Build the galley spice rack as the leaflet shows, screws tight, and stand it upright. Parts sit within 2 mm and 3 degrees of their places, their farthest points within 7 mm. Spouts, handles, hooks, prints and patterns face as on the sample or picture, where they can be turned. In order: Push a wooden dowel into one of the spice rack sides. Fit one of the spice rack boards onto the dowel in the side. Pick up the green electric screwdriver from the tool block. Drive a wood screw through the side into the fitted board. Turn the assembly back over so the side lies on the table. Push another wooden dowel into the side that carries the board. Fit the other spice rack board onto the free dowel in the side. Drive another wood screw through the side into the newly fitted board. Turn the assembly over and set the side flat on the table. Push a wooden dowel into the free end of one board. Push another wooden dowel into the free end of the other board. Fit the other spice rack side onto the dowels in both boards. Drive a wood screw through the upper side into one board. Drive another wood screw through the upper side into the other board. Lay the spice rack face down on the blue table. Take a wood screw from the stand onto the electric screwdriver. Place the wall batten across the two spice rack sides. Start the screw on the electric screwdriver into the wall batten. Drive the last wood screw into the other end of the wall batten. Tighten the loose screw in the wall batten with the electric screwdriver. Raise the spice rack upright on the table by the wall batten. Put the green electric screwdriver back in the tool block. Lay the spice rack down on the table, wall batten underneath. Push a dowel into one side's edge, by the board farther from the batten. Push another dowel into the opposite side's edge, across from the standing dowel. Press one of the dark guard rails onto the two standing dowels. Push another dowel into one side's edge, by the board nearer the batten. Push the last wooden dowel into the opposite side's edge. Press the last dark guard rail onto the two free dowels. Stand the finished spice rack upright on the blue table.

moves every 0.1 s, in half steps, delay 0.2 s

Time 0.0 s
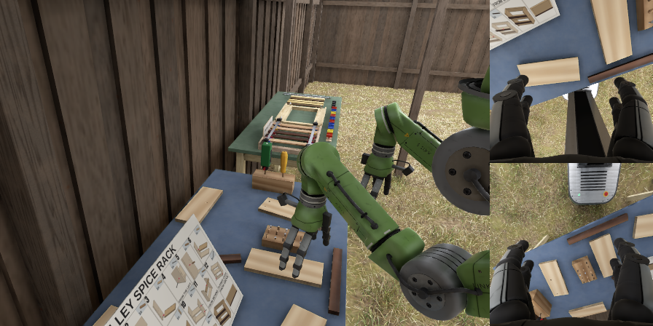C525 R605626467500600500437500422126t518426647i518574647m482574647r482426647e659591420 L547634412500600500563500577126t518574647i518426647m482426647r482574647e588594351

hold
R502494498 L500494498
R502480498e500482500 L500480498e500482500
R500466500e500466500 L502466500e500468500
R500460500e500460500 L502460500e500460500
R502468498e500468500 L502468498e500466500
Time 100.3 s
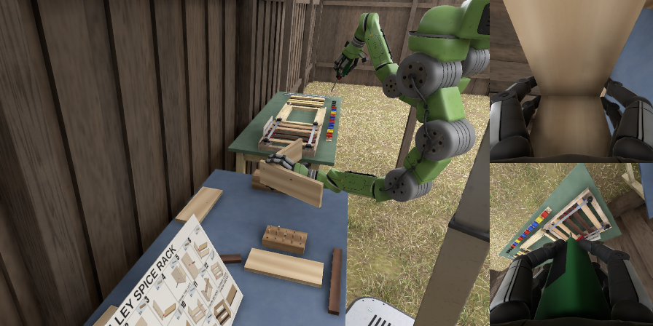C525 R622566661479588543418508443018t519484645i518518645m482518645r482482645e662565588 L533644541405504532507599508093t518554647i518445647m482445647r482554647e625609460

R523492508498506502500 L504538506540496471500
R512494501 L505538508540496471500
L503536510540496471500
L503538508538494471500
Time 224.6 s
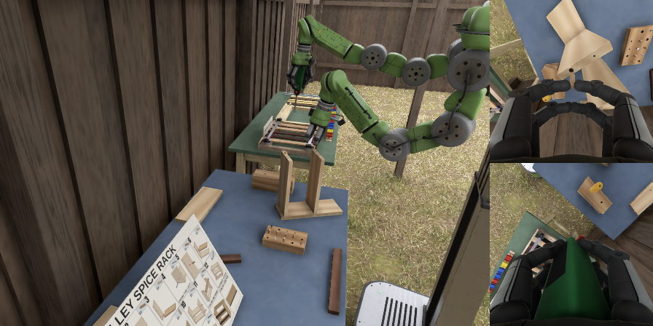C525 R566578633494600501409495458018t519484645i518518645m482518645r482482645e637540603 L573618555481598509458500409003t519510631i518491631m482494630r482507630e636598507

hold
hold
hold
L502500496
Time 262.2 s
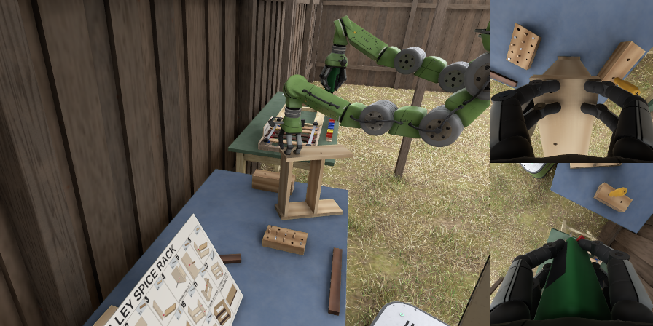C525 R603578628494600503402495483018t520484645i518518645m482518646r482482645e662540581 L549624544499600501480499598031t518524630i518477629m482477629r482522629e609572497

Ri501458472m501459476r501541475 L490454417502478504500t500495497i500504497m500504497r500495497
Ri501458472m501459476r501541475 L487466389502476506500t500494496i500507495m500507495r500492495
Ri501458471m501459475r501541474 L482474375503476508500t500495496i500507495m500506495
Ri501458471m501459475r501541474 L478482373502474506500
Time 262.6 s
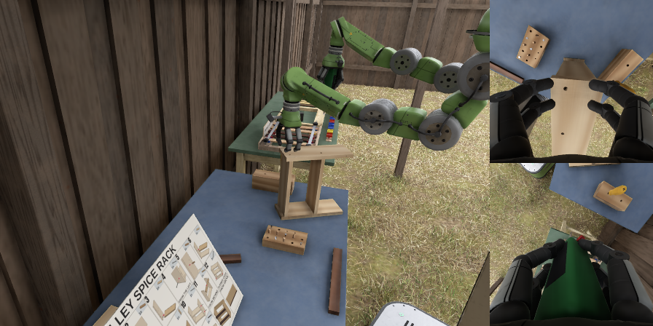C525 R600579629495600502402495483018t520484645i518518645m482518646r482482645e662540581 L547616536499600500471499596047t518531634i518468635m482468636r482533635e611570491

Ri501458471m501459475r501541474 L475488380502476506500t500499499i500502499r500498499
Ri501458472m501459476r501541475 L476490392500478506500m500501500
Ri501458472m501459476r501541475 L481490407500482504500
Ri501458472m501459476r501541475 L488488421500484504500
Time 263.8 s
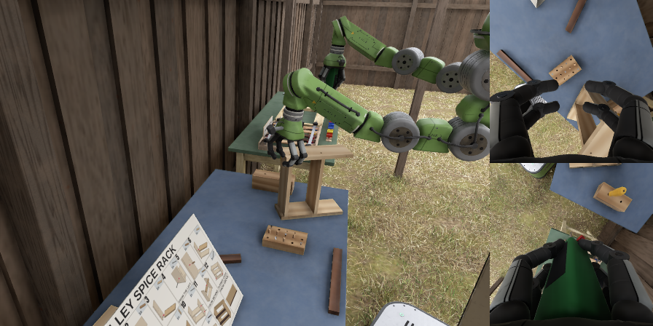C525 R601578628495600503402495483018t520484645i518518645m482518646r482482645e662540581 L538608489490599503443492582035t518526630i518475630m482475631r482526631e615573469

Ri501458472m501459476r501541475
Ri501458472m501459476r501541475 L506498498
Ri501458471m501459475r501541474 L506498500
Ri501458471m501459475r501541474
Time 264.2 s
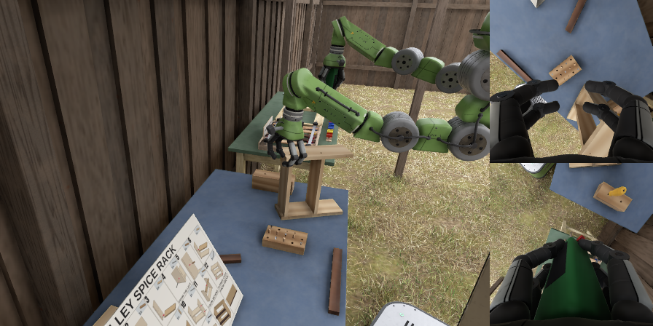C525 R601578628495600503402495483018t520484645i518518645m482518646r482482645e662540581 L538608489490599502443492582035t518526630i518475630m482475631r482526631e615573469

Ri501458471m501459475r501541474
Ri501458472m501459476r501541475
Ri501458472m501459476r501541475 B500501501
Rt498528484i501458471m501459475r501541474 B502506507
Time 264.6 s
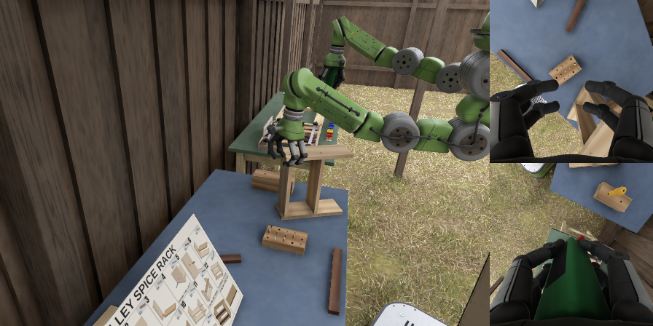C525 R601578628495600502402495483018t520484645i518518645m482518645r482482645e662540581 L538608489490599502443492582035t518526630i518475630m482475631r482526631e615573469

Ri501458471m501459475r501541474 B505516520
Ri501458472m501459476r501541475 B508528535
Ri501458472m501459476r501541475 B510540549
Ri501458472m501459476r501541475 B513548559
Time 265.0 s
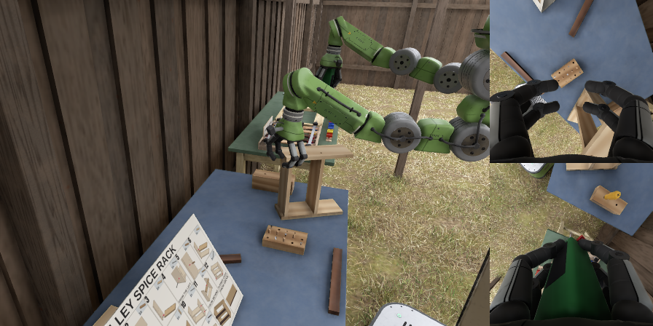C525 R597578625494600502402494480018t519484645i518518645m482518645r482482645e658540578 L537607485489599502441492580035t518526630i518475630m482475631r482526631e613573466

Ri501458471m501459475r501541474 L491506485502500500500 B514554566
Ri501458471m501459475r501541474 B514556568
Ri501458471m501459475r501541474 B514556568
Ri501458472m501459476r501541475 B513552564
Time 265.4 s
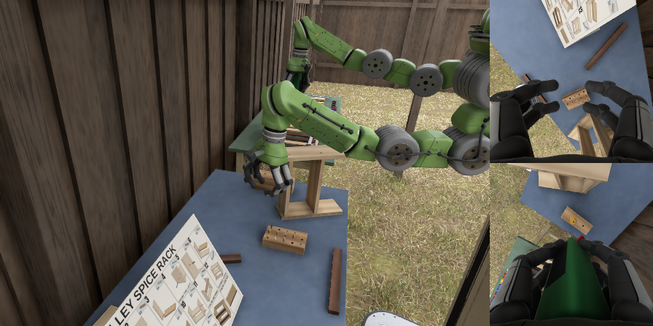C525 R550579587495600501408495462018t519484645i518518645m482518646r482482645e626540558 L519609438490599500427492567035t518526630i518475630m482475631r482526631e600573439

Ri501458472m501459476r501541475 B511546557
Ri501458471m501459475r501541474 B509538547
Ri501458471m501459475r501541474 B508528534
Ri501458471m501459475r501541474 B505515520
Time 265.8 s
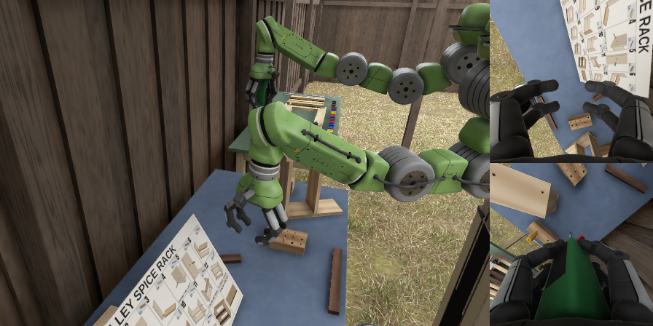C525 R517578545494600501416496446018t519484645i518518645m482518646r482482645e595540528 L513609392489599499416492553035t518526630i518475630m482475631r482526631e593573407

Ri501458472m501459476r501541475
Ri501458472m501459476r501541475
Ri501458471m501459475r501541474
Ri501458471m501459475r501541474
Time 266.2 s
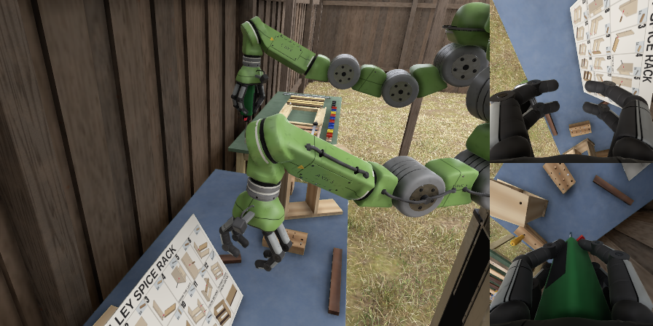C525 R508578532495600501419496442018t519484645i518518645m482518646r482482645e585540517 L512609379490599498413492549035t518526630i518475630m482475631r482526631e591573396

Ri501458471m501459475r501541474
Ri501458472m501459476r501541475
Ri501458472m501459476r501541475
Ri501458471m501459475r501541474
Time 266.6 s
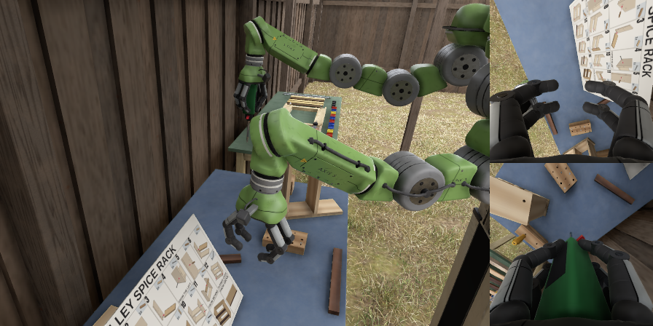C525 R510578534494600500419495442018t519484645i518518645m482518646r482482645e585540517 L513608381489599498413492549035t518526630i518475630m482475631r482526631e591573396

Ri501458471m501459475r501541474
Ri501458471m501459475r501541474
R508498503i501458472m501459476r501541475
R502514496500498500500i501458472m501459476r501541475
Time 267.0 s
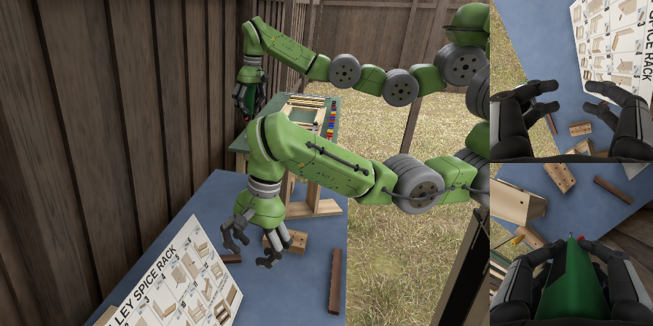C525 R509578533494600500419495442018t519484645i518518645m482518646r482482645e585540517 L512609380490599498413492549035t518526630i518475630m482475631r482526631e591573396

R497534486502496500500i501458472m501459476r501541475
R496556480502492500500i501458471m501459475r501541474
R502574474502490500500i501458471m501459475r501541474
R517588465502490500500i501458471m501459475r501541474
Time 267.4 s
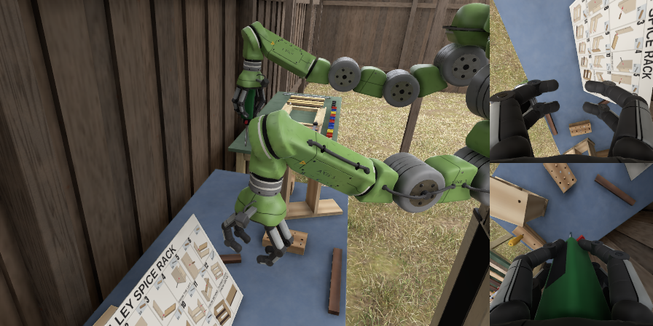C525 R509582532494600500419496441018t519484645i518518645m482518646r482482645e585543516 L513608381489599498413492549035t518526630i518475630m482475631r482526631e591573396

R537598455500488500500i501458472m501459476r501541475
R552600450498488500500i501458472m501459476r501541475
R560598447498488500500i501458471m501459475r501541474
R566594447498490500500i501458471m501459475r501541474
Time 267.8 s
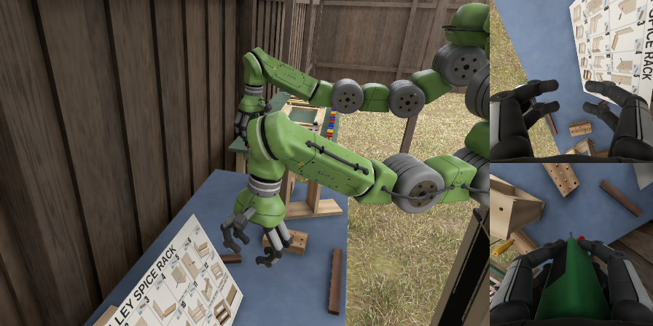C525 R512603523495600501425497434018t519484645i518518645m482518646r482482645e588559512 L512609380490599498413492549035t518526630i518475630m482475631r482526631e591573396

R570590446498490498500i501458471m501459475r501541474
R566580451498490496500i501458472m501459476r501541475
R561568457498490496500i501458472m501459476r501541475
R550558466498492496500i501458471m501459475r501541474
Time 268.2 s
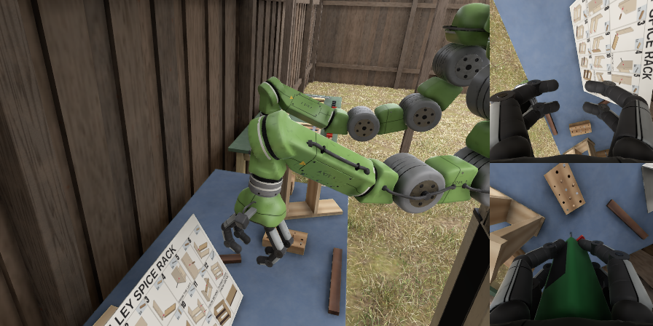C525 R526623512495600499430496428018t519484645i518518645m482518646r482482645e602580506 L513608380490599498413492549035t518526630i518475630m482475631r482526631e591573396

R538552475498492496500i501458471m501459475r501541474
R523544486i501458471m501459475r501541474
R510534495i501458472m501459476r501541475
R504518502i501458472m501459476r501541475
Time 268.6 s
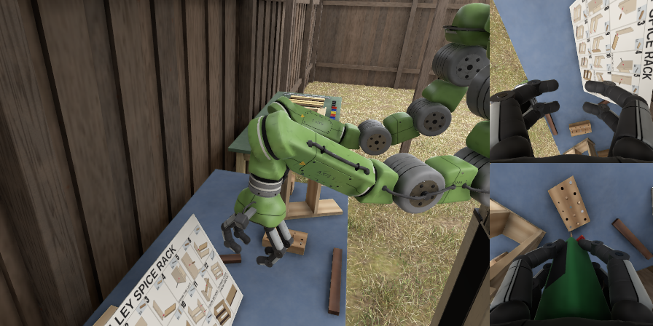C525 R534635505497600498434497425018t519484645i518518645m482518646r482482645e611590502 L513608380490599498413492549035t518526630i518475630m482475631r482526631e590573396

Ri501458471m501459475r501541474
R502496502500500500500i501458471m501459475r501541474
Ri501458471m501459475r501541474
R504498500i501458472m501459476r501541475
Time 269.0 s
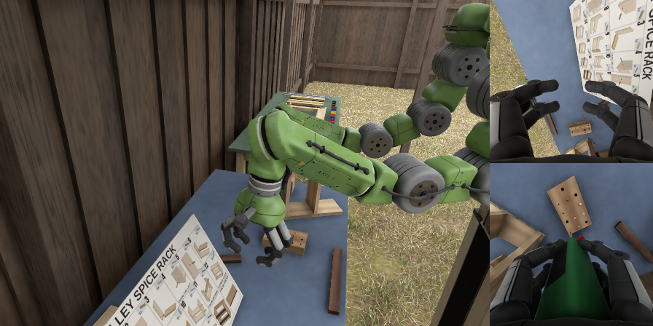C525 R535640505498600497435497424018t519484645i518518645m482518646r482482645e613592502 L512608380490599498413492549035t518526630i518475630m482475631r482526631e590573396

R502506500i501458472m501459476r501541475
R500516500i501458471m501459475r501541474
R498522498i501458472m501459475r501541474
R498524498
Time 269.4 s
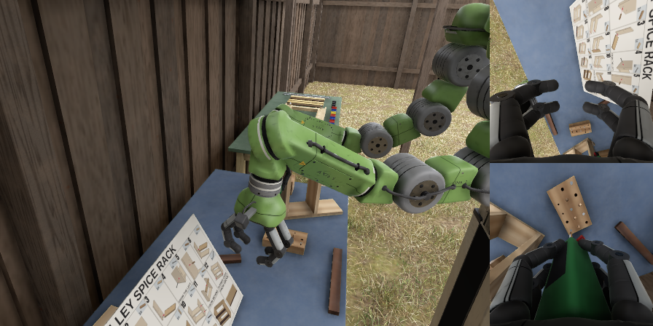C525 R535641505498600498435497424018t519484645i518518645m482518646r482482645e613592502 L513608380489599498413492549035t518526630i518475630m482475631r482526631e590573396

R500524498
R504522500
R504518500
R504514502
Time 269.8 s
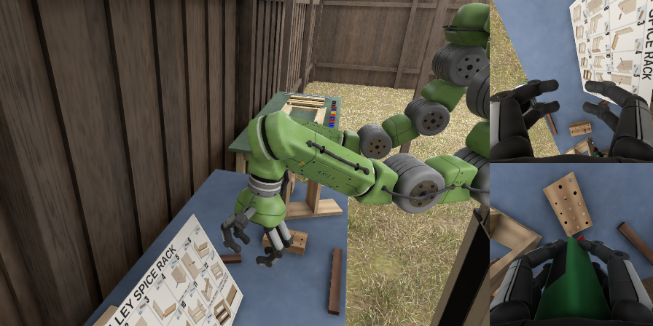C525 R534647504498600498435497424018t519484645i518518645m482518646r482482645e612593502 L512608380489599498413492549035t518526630i518475630m482475631r482526631e590573396

R504512502
R502508502
R504508502500498500500
hold
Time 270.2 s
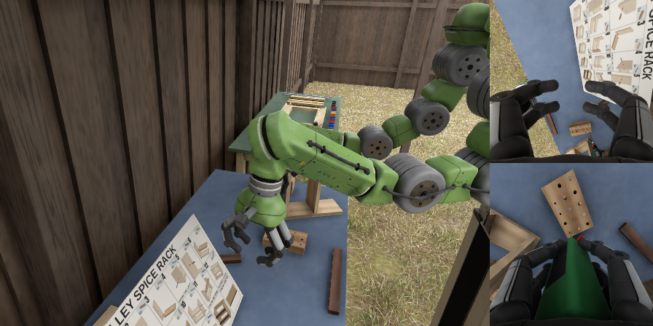C525 R534650504498600497435497424018t519484645i518518645m482518646r482482645e613594502 L513608380489599498413492549035t518526630i518475630m482475631r482526631e590573396

hold
hold
hold
hold
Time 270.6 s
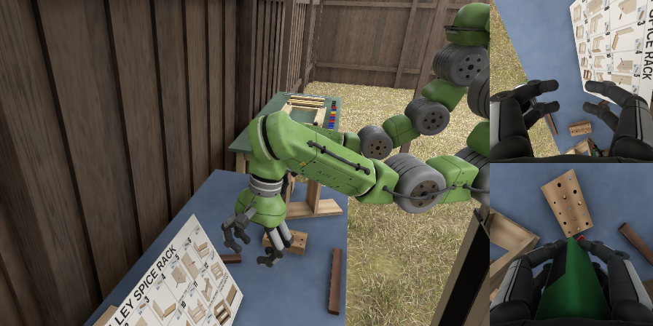C525 R534650504497600497436496423018t519484645i518518645m482518645r482482645e613594502 L513608380489599498413492549035t518526630i518475630m482475631r482526631e590573396

R508506501
R508502499
R506496500
R506488500
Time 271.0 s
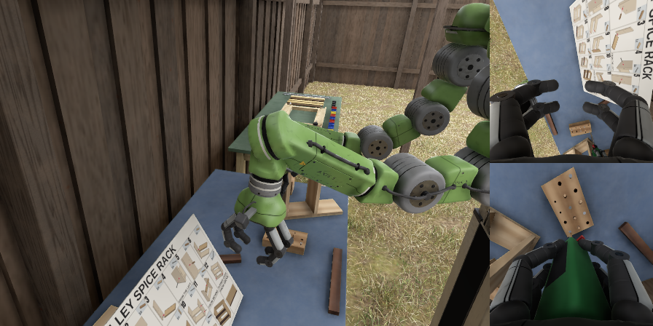C525 R534650504497600498436497423018t519484645i518518645m482518645r482482645e613594502 L513608380489599498413492549035t518526630i518475630m482475631r482526631e590573396

R504478500
R502470500
R504468502
R504466502
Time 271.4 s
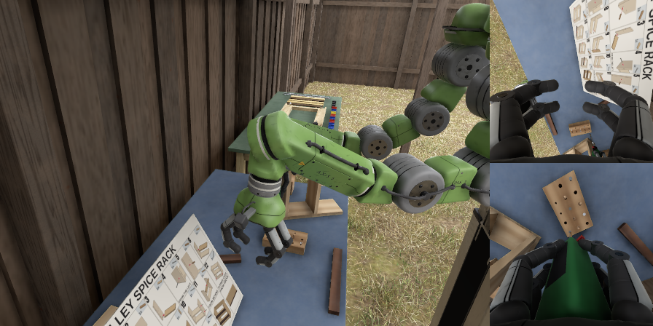C525 R534648504498600497436497424018t519484645i518518645m482518646r482482645e613594502 L512609380490599498413492549035t518526630i518475630m482475631r482526631e590573396

R506468506
R509472509
R513478515
R515482515
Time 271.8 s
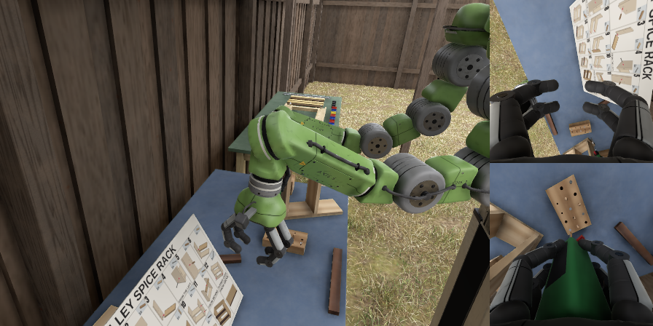C525 R535642505498600497436497423018t519484645i518518645m482518646r482482645e612593502 L513608380489599498413492549035t518526630i518475630m482475631r482526631e590573396

R513490511
hold
R502496502
hold
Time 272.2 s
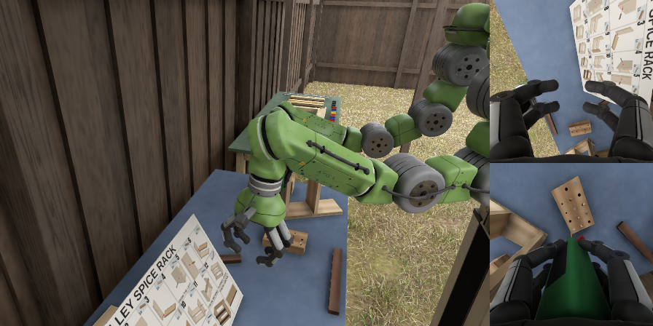C525 R537639507498600497436497424018t519484645i518518645m482518646r482482645e614592503 L513608380489599498413492549035t518526630i518475630m482475631r482526631e590573396

hold
hold
R502496500
R498496500
hold
